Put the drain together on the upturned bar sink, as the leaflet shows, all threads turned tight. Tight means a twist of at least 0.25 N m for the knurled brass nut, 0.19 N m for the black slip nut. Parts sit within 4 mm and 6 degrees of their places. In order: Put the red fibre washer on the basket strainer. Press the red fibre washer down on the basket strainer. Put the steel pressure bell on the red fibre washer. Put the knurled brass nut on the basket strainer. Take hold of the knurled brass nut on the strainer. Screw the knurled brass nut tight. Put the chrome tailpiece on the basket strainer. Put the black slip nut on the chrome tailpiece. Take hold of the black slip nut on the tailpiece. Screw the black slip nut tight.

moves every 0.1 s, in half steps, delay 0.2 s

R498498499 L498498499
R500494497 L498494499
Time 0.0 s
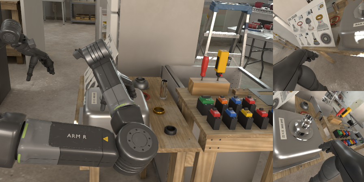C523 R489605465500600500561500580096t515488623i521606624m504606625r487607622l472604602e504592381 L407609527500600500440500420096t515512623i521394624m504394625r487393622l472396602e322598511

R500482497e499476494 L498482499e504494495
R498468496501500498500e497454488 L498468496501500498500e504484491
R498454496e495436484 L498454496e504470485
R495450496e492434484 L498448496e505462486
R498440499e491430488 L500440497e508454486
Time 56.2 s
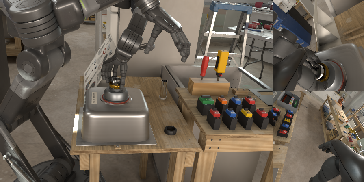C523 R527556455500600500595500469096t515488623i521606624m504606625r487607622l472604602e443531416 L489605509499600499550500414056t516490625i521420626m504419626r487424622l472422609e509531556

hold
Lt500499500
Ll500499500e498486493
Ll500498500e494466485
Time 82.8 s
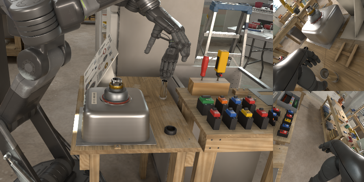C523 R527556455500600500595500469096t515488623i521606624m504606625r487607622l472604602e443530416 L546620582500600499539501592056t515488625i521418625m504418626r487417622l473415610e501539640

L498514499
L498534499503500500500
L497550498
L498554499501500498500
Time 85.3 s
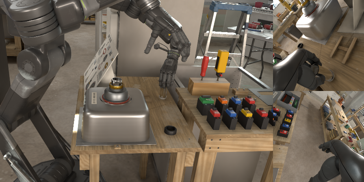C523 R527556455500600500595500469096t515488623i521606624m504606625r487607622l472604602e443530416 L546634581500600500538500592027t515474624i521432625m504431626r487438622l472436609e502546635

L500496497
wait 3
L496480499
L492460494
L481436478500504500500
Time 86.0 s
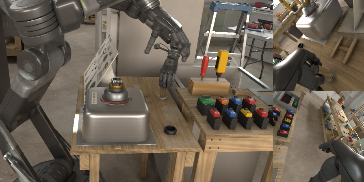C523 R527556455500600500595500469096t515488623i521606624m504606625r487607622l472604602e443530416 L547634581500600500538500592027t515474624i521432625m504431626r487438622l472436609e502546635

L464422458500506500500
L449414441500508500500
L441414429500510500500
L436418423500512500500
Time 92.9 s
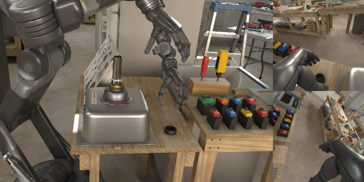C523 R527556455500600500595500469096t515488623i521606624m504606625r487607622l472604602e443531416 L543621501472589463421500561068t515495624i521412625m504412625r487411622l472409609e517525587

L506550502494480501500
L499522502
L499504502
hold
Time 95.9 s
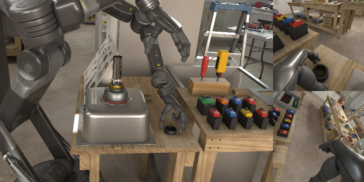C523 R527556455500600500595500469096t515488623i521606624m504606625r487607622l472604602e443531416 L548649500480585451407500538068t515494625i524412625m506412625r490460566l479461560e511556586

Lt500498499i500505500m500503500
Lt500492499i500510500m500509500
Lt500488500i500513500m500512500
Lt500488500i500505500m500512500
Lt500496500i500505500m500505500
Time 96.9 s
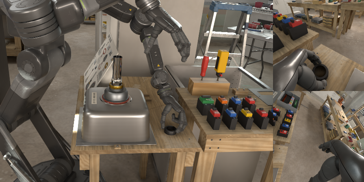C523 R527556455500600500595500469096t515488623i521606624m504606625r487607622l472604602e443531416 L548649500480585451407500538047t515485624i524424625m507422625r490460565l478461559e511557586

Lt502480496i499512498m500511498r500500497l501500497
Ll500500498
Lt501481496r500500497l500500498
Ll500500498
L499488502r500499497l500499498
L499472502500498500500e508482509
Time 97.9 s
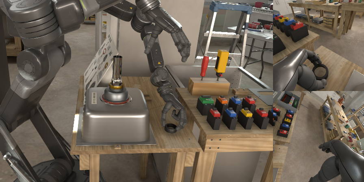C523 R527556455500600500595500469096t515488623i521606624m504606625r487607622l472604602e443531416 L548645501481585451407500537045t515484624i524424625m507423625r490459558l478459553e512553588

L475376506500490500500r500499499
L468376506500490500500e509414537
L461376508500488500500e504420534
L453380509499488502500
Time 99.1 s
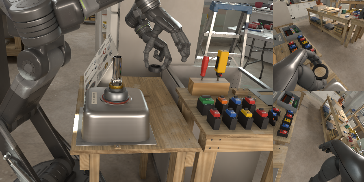C523 R527556455500600500595501469096t515488623i521606624m504606625r487607622l472604602e443531416 L523581505493585448401500514045t515484624i524424625m507423625r490458556l478459551e515508604

L388450515499490502500e490458454
L385466515500490500500e496476436
L400490512e505512434
L427512510499494502500e516546447
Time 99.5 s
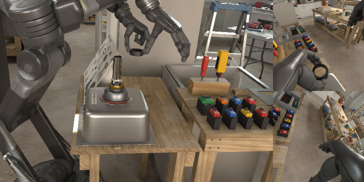C523 R527556455499600500595501469096t515488623i521606624m504606625r487607622l472604602e443531416 L503568508497585447400500506045t515484624i524424625m507423625r490458556l478459551e513498599

L461520505e512554464
L483514502
hold
hold
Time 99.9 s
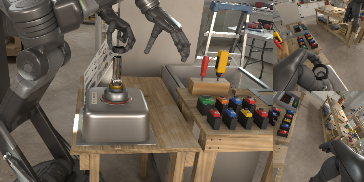C523 R527556455500600500595500469096t515488623i521606624m504606625r487607622l472604602e443531416 L489569509499585448400500502045t515484624i524424625m507423625r490458556l478459551e514503588

hold
hold
hold
L500500503
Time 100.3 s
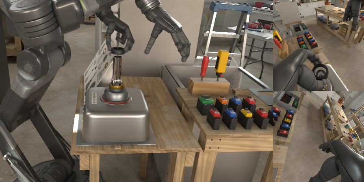C523 R527556455500600500595500469096t515488623i521606624m504606625r487607622l472604602e443531416 L488569509499585447400500502045t515484624i524424625m507423625r490458556l478459551e515504587

hold
L499500504
hold
hold
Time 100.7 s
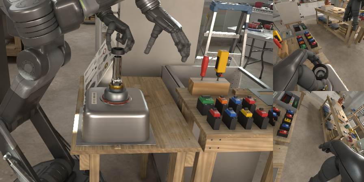C523 R527556455500600500595500469096t515488623i521606624m504606625r487607622l472604602e443531416 L488570509499585447400500502045t515484624i524424625m507423625r490458556l478459551e515504588

hold
R500496487 L499506502
R502492474 L498516499e505528494
R504490462 L498524499e510542497
R504490462 L497524500e510546500
R504490462 L498524503e507546500
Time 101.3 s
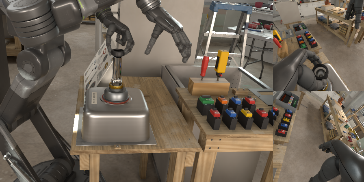C523 R527555451499600500595501469096t515488623i521606624m504606625r487607622l472604602e442530416 L488572509499585447400500502045t515484624i524424625m507423625r490458556l478459551e515506587

R504490462 L499524504e506544502
R502490464 L500526503e505552504
R501492468 L500534503e506566509
R502492481 L499548504e503578510
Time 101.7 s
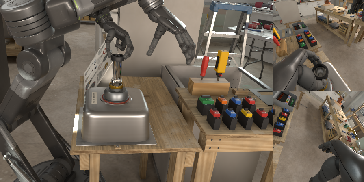C523 R528554444499600500595501469096t515488623i521606624m504606625r487607622l472604602e440530414 L488577509499585447400500502045t515484624i524424625m507423625r490458556l478459551e517515587

L499560504e500574507
R499498502 L498566506e495574506
L499562504e493572510
L498546503e492554507
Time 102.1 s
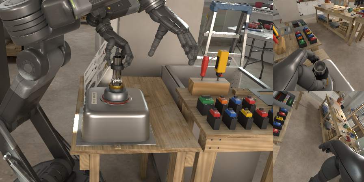C523 R529553440500600500595500469096t515488623i521606624m504606625r487607622l472604602e438529414 L488587509499585447400500502045t515484624i524424625m507423625r490458556l478459551e517528589

L498530503e495534506
L499518502e495524506
L499518504e496526512
Le495518506
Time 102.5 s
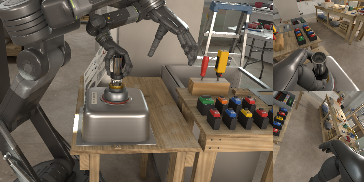C523 R529553440500600500595500469096t515488623i521606624m504606625r487607622l472604602e438530413 L488595509499585447400500502045t515484624i524424625m507423625r490458556l478459551e516539590

L499504504
hold
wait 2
R499496504
R498494506
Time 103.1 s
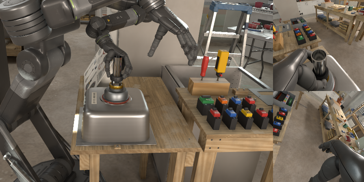C523 R529553440500600500595500469096t515488623i521606624m504606625r487607622l472604602e438530414 L488597509499585447400500502045t516484624i524425625m507423625r490458556l478459551e516542591

hold
hold
hold
L503502502502522501500
L504504501502548501500t500481497i498510498m500508498r500499499
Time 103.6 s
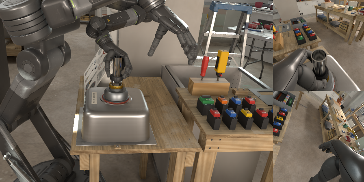C523 R529553440500600500595500469096t515488623i521606624m504606625r487607622l472604602e438529414 L488597509499585447400500502045t516484624i524425625m507423625r490458556l478459551e516542591

L506504502502574501500t500482498
L507504500500588500500t500483497i498508499m500507499
L506504499502600501500m500506499e496410575
L505502496502602501500t498483497e497390523
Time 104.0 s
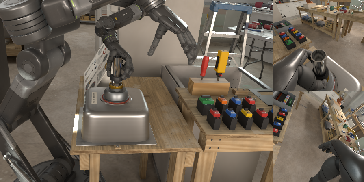C523 R529553440500600500595500469096t515488623i521606624m504606625r487607622l472604602e439529414 L489597509482585451406500534045t516485624i524425625m507424624r490457556l478459551e516536602

L504502495500600503500
L502502494499596502500t498484498
L503500492499596502500e489384373
L502500491500600500500e482416355
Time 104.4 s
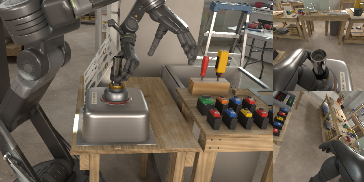C523 R529553440499600500595500469096t515488623i521606624m504606625r487607622l472604602e438530414 L489597509455585472447500585045t516484624i524424625m507423624r490457556l478459551e516517608

L499500492503604500500e484468369
L498500493501608498500e493522394
L495500494501608498500e500558417
L494500495500606500500e500576424
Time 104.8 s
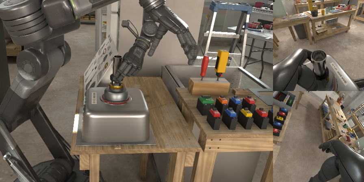C523 R529553440500600500595500469096t515488623i521606624m504606625r487607622l472604602e438529414 L489597508447585505510500600046t516485625i523425625m507424624r490457556l478459551e513501584

L492500497503604500500e494586422
L491502498503606500500e486592416
L491502498501604498500e474590415
L490502500500606500500t499485497i499508499m500506499e464586412
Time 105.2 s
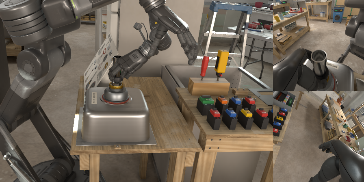C523 R529553440500600500595500469096t515488623i521606624m504606625r487607622l472604602e438529414 L489597508463585538571500570046t515484625i523425625m507423625r490457556l478459551e513513569

L492500501500596500500t499493499i500504500m500503500e461572420
L493502502502580501500t500501500i499500500m500501500
L496500505501540498500i500499500m500499500
L501500506501492498500t500502500i500499500m500499500
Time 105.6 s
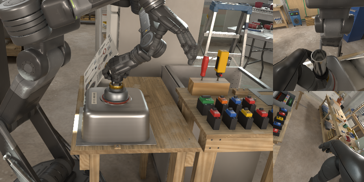C523 R529553440500600500595500469096t515488623i521606624m504606625r487607622l472604602e438529414 L488597508493585552599500512047t515485624i524424626m507423625r490457556l478459551e508529554

L506498505501444498500t500502500i500498500m500498500
L510498507500414500500t500503500i500497500m500497500
L510498507498400499500t500504500i500494500m500495500r500501502l500501501
L507496508498396499500t500502500i500495500m499495500r500502506l501502505
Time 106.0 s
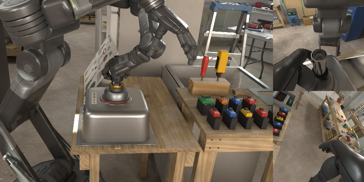C523 R529553440500600500595500469096t515488623i521606624m504606625r487607622l472604602e439529414 L489598508489584552597499522052t515487624i524421626m507420625r490457556l478459551e508530554

L505496506498396499500m499496500r500501505l501501504
L504496508497394500500i500499500m499500500r500501503l500500504
L501496511497394500500i500501500r500502504l500501504
L500496513499396502500m500502500l500501504
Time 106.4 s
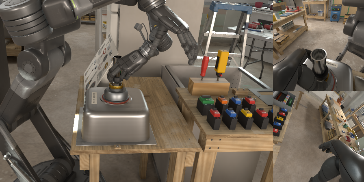C523 R529553440500600500595500469096t515488623i521606624m504606625r487607622l472604602e438529414 L489598508459585534562498579060t515490624i524416626m506415625r490459561l479460555e516528577

L499496512500400500500
L498498509498406499500r500500502
L495496506497406500500
L494496505497406500500r500499501e482386458
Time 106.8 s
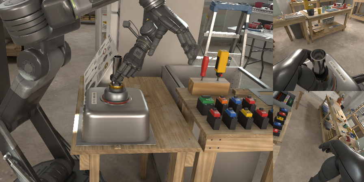C523 R529553440500600500595500469096t515488623i521606624m504606625r487607622l472604602e438530413 L489598509447585501499499600058t515490624i524417626m506416625r490461564l478461559e517521599

L495496506497404500500e482414441
L500500507501400498500e494470452
L497500508501400498500t500497500i500503500m500503500e507538470
L494500508501402498500t500495500i500505500m500505500e520588480
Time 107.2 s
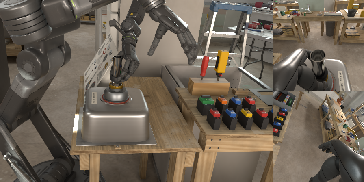C523 R529553440500600500595500469096t515488623i521606624m504606625r487607622l472604602e438529413 L488597509457584468440500580058t515490624i524417626m506417625r490460566l478461559e514501595

L493502510501406498500e518620466
L491500506501416498500t500496500i500505500m500505500e513628457
L492498501500432500500t500501500i500505500m500505500e503618460
L494498498500476500500t500499500i500501500m501500500e501586508
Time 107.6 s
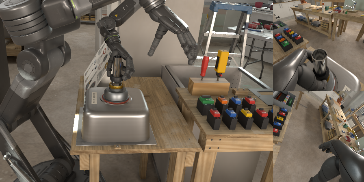C523 R529553440500600500595500469096t515488623i521606624m504606625r487607622l472604602e438529414 L489597510485585450404500528050t515486625i524421626m506421625r490460566l478461559e517513590

L500498497499524502500t500493499i499503499m500502499r500500499e501542571
L505498496497564500500t501487498i499506499m500505499r500500497l501499497e499500613
L507498498497584500500t501486498i499508499m500507499
L508498496498594499500r500500497
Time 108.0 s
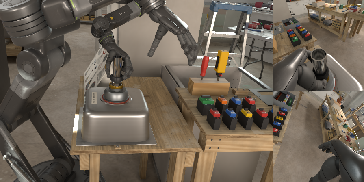C523 R529553440500600500595501469096t515488623i521606624m504606625r487607622l472604602e438530414 L488598510489586450402499520047t515484624i523422625m506422625r490460565l478461559e517530591

L506496495500596500500t501486498i500509499m500508499r500500497l500500498e490416536
L503496492499596502500t500486498l500500498e493402490
L502496491499598502500r500500497l500499498
L502496491499598502500
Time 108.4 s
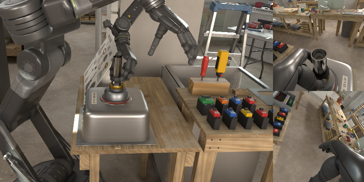C523 R529553440500600500595500469096t515488623i521606624m504606625r487607622l472604602e438529414 L489598509462586465431499573046t516483624i524422625m506423625r491460561l479460555e516519607

L499496492499602502500i499509499m500508498r500499497l500499498
L497496490499604502500e493482394
L494496491500606500500e499526409
L492496494502604501500t501485498r499499499l500499498e504562422
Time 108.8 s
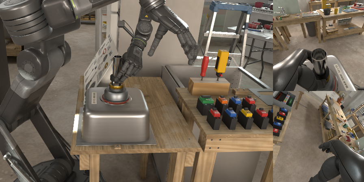C523 R529553440500600500595500469096t515488623i521606624m504606625r487607622l472604602e438529414 L489598509448585495490500599045t515483624i524423625m506423625r491459558l479459553e515504593

L492496497502602501500e501578426
L490496497502604501500e495590421
Re503504502 L490498497502604501500r500499499e484592415
L490498500502604501500e472588408
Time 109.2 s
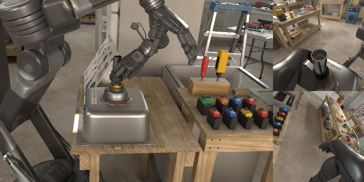C523 R529553440500600500595501469096t515488623i521606624m504606625r487607622l472604602e438529413 L489598508457585530556500583045t515484624i524423626m506424625r490458557l478458551e515512576

L489496501502604501500e461580410
L489498504502596501500t501492499i499505499m500504499e458568417
L491498506502584501500t500499500i500501500m500501500e459556428
L495496506500560500500t500501500i500499500m500499500e471536453
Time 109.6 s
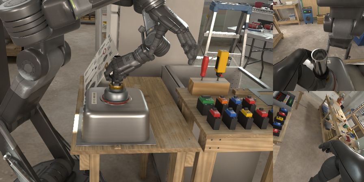C523 R529553440500600500595500469096t515488623i521606624m504606625r487607622l472604602e438530414 L488598507485585551596500529045t514484624i524423626m506424625r490458556l478458551e511528560

L498496506500532500500t500502500i500499500m500499500
Lt500502500i500498500m500498500
Lt500503500i500498500m500498500
Lt500505500i500495500m501495500r500501502l500501501
